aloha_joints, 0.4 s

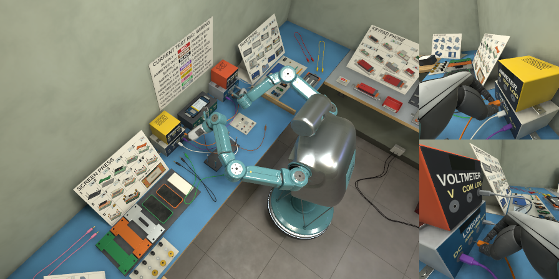R joints 135 14 -125 87 -106 95 2, 697 -207 42, 63 -11 -77, -17 -99 0, 1, tips 17 35 124, 16 56 126, 7 45 62. L joints 120 30 -83 79 -137 100 -45, 762 259 145, 62 -9 -78, -14 -99 0, 0, tips 16 -36 124, 16 -57 125, 7 -45 62. Torso joints 89. Base. Camera 221 945 1474, 27 -46 -85, -87 -49 -1
[2.088, 0.520, -1.453, 1.383, -2.389, 1.738, -0.782, 0.00, 0.016, -0.036, 0.124, 0.016, -0.057, 0.125, 0.007, -0.045, 0.062, 2.358, 0.241, -2.188, 1.517, -1.856, 1.651, 0.031, 0.01, 0.017, 0.035, 0.124, 0.016, 0.056, 0.126, 0.007, 0.045, 0.062, 0.089, 0.000, 0.000, 0.000]

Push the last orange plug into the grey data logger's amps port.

[2.088, 0.521, -1.453, 1.383, -2.389, 1.738, -0.782, 0.00, 0.016, -0.045, 0.122, 0.017, -0.049, 0.122, 0.007, -0.045, 0.062, 2.347, 0.232, -2.190, 1.475, -1.862, 1.637, 0.004, 0.00, 0.017, 0.043, 0.122, 0.017, 0.047, 0.123, 0.007, 0.044, 0.063, 0.089, 0.000, 0.000, 0.000]
